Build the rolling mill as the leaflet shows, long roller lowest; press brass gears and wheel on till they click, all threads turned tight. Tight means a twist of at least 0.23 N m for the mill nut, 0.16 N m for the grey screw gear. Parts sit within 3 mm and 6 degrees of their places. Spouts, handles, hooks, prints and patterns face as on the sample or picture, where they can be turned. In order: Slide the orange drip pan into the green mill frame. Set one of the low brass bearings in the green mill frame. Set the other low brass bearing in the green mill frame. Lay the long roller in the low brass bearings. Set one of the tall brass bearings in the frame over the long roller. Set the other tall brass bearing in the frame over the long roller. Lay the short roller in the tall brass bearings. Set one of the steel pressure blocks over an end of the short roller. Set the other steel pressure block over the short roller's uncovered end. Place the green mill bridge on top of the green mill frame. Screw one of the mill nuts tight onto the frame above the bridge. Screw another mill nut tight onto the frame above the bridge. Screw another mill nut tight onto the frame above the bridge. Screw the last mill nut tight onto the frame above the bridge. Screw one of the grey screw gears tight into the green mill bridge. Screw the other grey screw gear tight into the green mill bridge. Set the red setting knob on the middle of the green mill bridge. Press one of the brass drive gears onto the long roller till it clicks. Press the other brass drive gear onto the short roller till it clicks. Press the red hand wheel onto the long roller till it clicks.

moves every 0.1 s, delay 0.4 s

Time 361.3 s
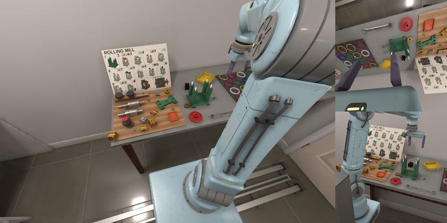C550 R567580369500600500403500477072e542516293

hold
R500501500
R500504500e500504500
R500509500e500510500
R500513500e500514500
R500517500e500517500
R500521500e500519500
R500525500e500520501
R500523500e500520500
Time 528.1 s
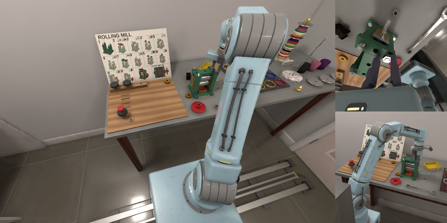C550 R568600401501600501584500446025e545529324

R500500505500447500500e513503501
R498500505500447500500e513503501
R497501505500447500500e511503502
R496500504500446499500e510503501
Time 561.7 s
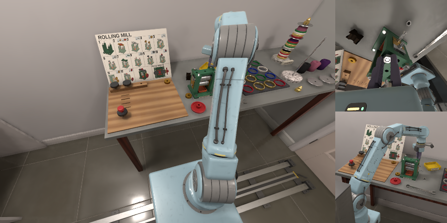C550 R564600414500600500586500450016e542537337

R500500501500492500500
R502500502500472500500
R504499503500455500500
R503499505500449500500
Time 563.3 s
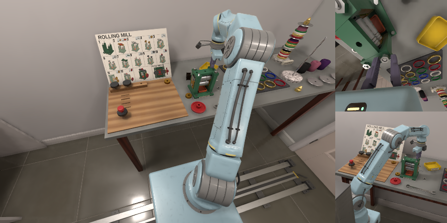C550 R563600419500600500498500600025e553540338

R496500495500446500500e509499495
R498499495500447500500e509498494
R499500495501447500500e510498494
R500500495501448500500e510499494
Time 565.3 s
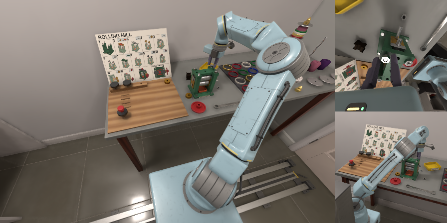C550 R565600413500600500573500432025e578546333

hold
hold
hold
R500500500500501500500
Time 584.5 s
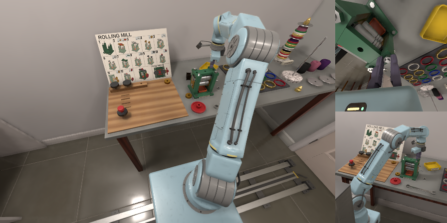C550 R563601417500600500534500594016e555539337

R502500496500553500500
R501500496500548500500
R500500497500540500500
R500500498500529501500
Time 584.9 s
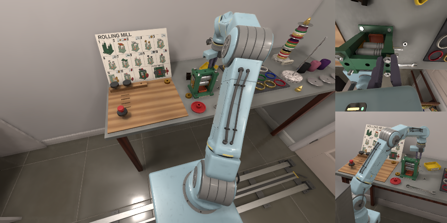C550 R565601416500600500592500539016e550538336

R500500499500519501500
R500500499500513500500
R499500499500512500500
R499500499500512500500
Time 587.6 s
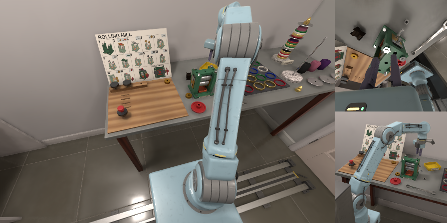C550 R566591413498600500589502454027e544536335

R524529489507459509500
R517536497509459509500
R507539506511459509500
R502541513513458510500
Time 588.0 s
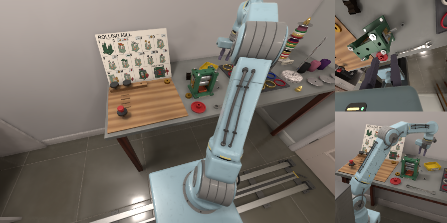C550 R577588406485599501599515506027e554534329

R499542517515459510500
R496539518516461509500
R496537517515465508500
R497533513513473506500
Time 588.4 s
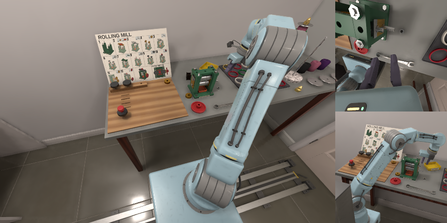C550 R584602404471596501574522564027e566538330

R498526508509483504500
R499519503505491502500
R500511501
R500504500
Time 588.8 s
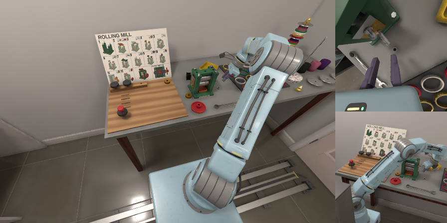C550 R583620412457590501522510597027e578550338

R500501500500500500500
hold
hold
R500503500500501500500e504501498
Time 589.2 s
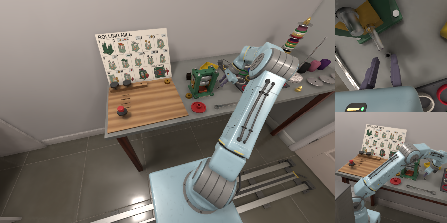C550 R583629414453588501504501600027e582556340

R500507499
R501511499500501500500
R500514500
R500514499500501500500
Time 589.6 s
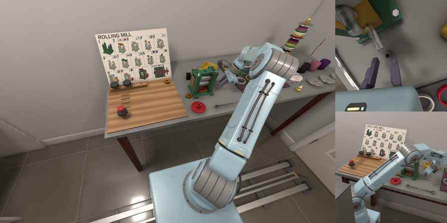C550 R583629414453588501504501600027e582556340

R499510498500501500473
R500505498500500500500
hold
hold
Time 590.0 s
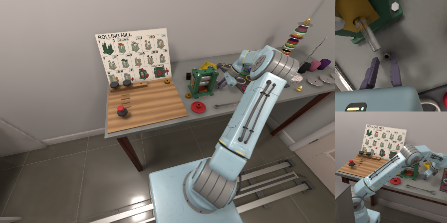C550 R583635413453588502506501600027e583557340

hold
R500497500
R500492500
R501484496
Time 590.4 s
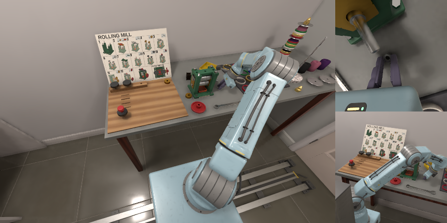C550 R583636413453588502506501600016e584558341

R502477490
R502471481
R501467474
R499468474501498500500
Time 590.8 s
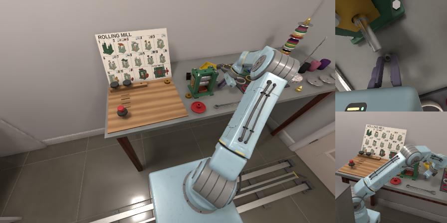C550 R583634413453588502506501600016e583557340

R497476479503494499500
R497483485508486497500
R497485487515476495500
R496486489518469493500e500486478
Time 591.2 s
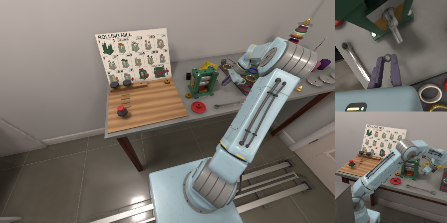C550 R583621404453588503506500600016e581548332

R495487490519466492500
R495488492519464491500
R494489492519464491500
R493489492518464490500
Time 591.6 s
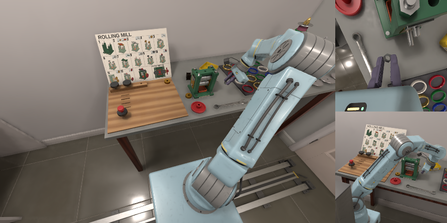C550 R582613397457590505479484596016e579539323

R492488492517463489500
R491489494516462488500
R491489494516461488500
R489489495515461487500e496491483
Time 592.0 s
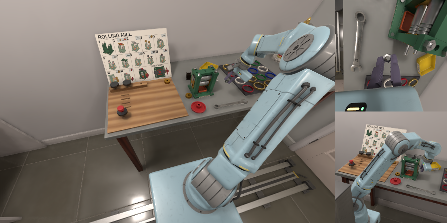C550 R579608393466593511430467563016e578533314

R489490495514462487500
R488491496513462486500
R487491497512461485500
R486492499511461484500
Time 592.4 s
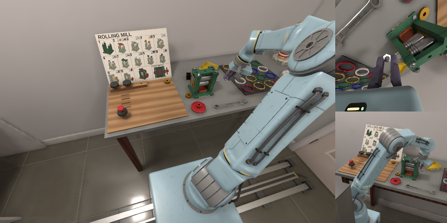C550 R576603390475595517404474505016e575528306

R486492499510461484500
R485493500509461484500e496496492
R485494501508461483500e497497493
R485495501507462482500e495497495
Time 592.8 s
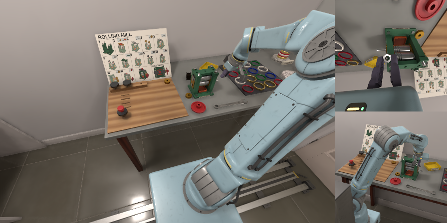C550 R570599389484596523416499446016e572525300

R485495502506462481500e494497496
R485495503505462481500e495498498
R485496504504463481500e496498499
R485497504503463480500e496499501
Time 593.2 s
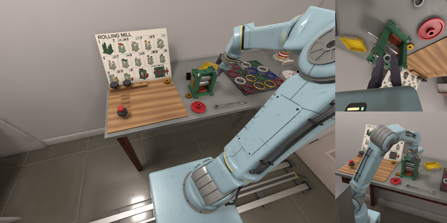C550 R563596389493595529464525410016e570523297

R485498504502463479500
R486498505502464479500
R485498505501464479500
R485500506499467480500
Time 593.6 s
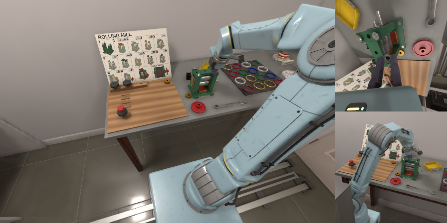C550 R557594391503594535528533410016e567522296

R484500506499472482500
R485502506499479487500
R488503505500488492500
R493504504500495497500
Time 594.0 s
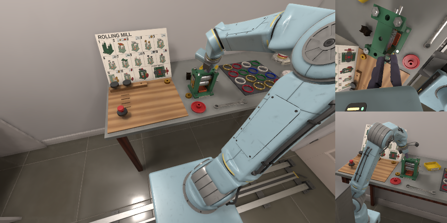C550 R550593393512591541579516441016e565521297

R497502501500499499500
R500500500
R500499500500500500500
R500500500
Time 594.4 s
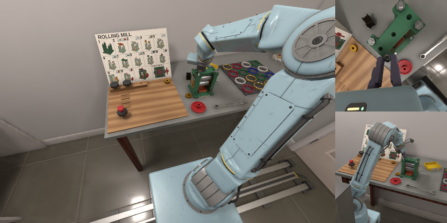C550 R545594395516589543593500464016e563522300

hold
R500501499
R499502499501500500500
R499504500
R499505500501500500500
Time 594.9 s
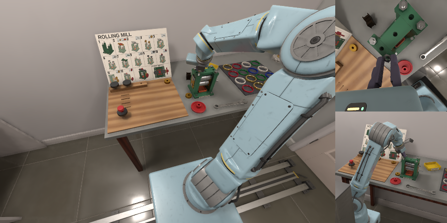C550 R544594396516589543594500465016e563522301

R500505500
R500505500
R500505500
R500504500500500500510
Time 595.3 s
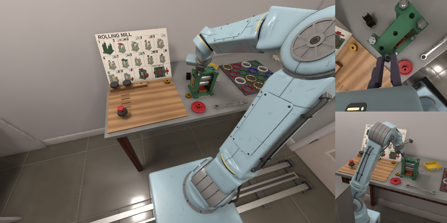C550 R544595395516588544594500465016e563522301

R500504500500500500508
hold
hold
hold
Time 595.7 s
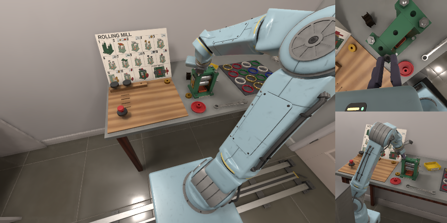C550 R544597395516588545594501465016e563522302

R500500500498500501500
R501500500495500502500
R502500500488500504500
R502501500481500506500e521516525
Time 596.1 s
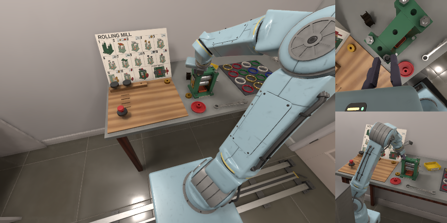C550 R544598395516588545594501465024e563522302

R501502500478500508500
R499502500477500508500
R498502500480500507500
R498502501486500505476
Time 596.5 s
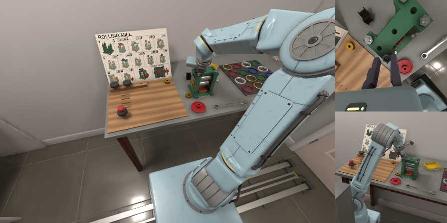C550 R544598395513592536594500465024e566524305

R499500500493500502500
hold
hold
R500500500500501500500
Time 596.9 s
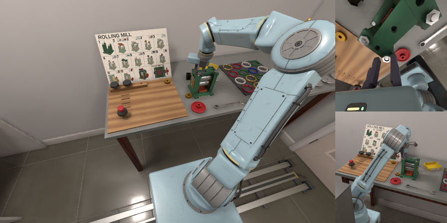C550 R544599395502600505594500465024e572532318

R499500499500514500500
R499500498500535500500
R498501497500547500500e490494495
R497501497500550500500
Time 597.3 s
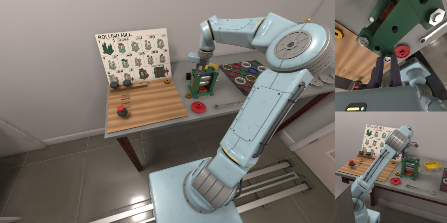C550 R544599395500600499594500465016e572534321

R497501498500551500500
R496501499500551499500
R496501499500551499500
R496501500500550500500e489496499
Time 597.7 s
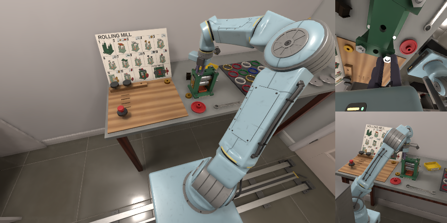C550 R543599395500600499570500428016e570532319

R496500501499551500500e490497501
R496500502499552500500e488497501
R497501502500551499500e488497501
R497501503500551499500
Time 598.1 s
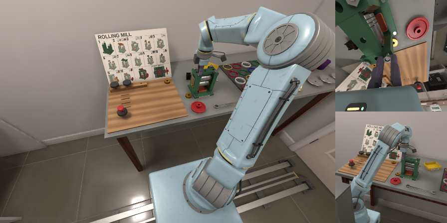C550 R542599394500600499499499400016e563529318

R498500504500551500500
R499500504500550500500
R499500504500553500500
R500500504500553500500
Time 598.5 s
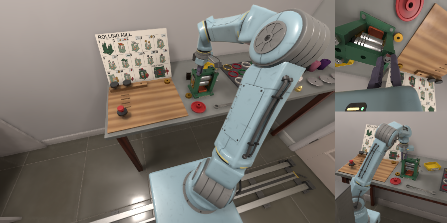C550 R540599394500600499429499430016e558527318

R501500504499553500500
R502500504499553500500e493501504
R502500504500553499500e494501503
R503500503500554499500
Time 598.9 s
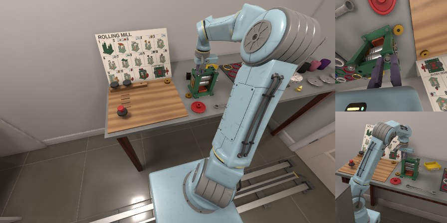C550 R540599396499600499400499501016e553526318

R504500502500553499500
R504500501500554500500
R504500501500554500500
R504500500499553500500
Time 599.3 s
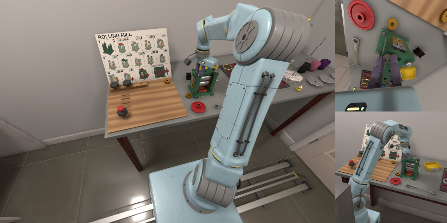C550 R540599397500600499432500573016e549526319

R504500499500552500500
R504500498500554499500e494498499
R503500497499553500500
R503500497500553500500
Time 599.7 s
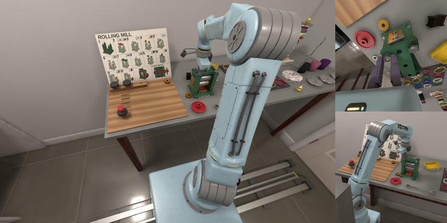C550 R542599398500600499508501600016e545526320

R502500497500551499500
R501500496499552500500
R500500496500552500500
R500500496500547499500
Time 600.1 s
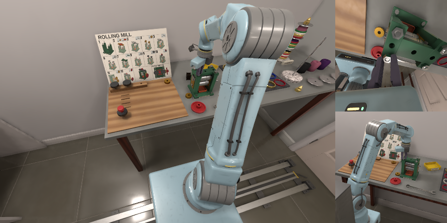C550 R543600397499600499578501563016e541525319

R499500498500529500500
R500500499500509500500
hold
hold
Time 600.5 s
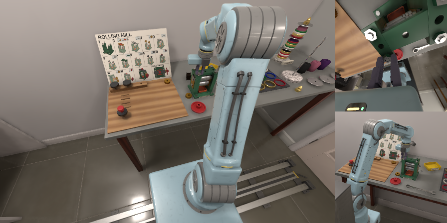C550 R544600396500600499599500490016e537525318

R500500500500500500510
R500500500500500500509
hold
hold
